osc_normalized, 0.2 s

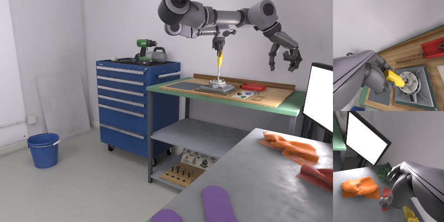R 380 -400 1120, 0 0 -100, 98 -18 0, 53, tips 15 13 124, 24 81 125, 5 81 126, -11 40 66, -27 38 59. L 414 377 1107, -2 4 -100, -28 -96 -3, 18, tips 15 -27 124, 22 -63 125, 5 -59 125, -12 -43 56, -28 -40 51. Base. Camera -215 -1330 1243, 15 95 -29, 99 -15 1

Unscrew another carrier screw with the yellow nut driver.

[0.000, 0.000, 0.000, 0.000, 0.000, 0.000, -0.10, 0.000, 0.000, 0.000, 0.000, 0.000, 0.000, 0.000, 0.000, 0.000, 0.000, 0.000, 0.000, 0.000, 0.000, 0.000, -0.002, 0.002, 0.002, 0.000, 0.002, 0.713, 0.92, 0.000, 0.000, 0.000, 0.000, 0.000, 0.000, 0.000, 0.000, 0.000, 0.000, 0.000, 0.000, 0.000, 0.000, 0.000, 0.000, 0.000, 0.000]
